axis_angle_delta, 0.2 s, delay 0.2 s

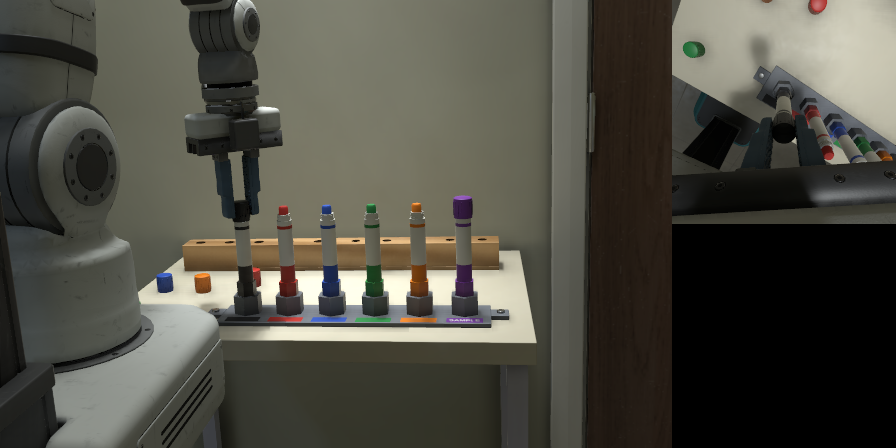R 393 -79 147, 0 0 -100, 62 -79 0, 21. Base. Camera -590 -374 353, 96 17 -23, 16 -99 -5

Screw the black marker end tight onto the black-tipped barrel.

position: 0.0 0.0 -0.6; rotation: 0.00 0.00 -1.00 19.5; gripper: 1.3
base: 0.0 0.0 0.0
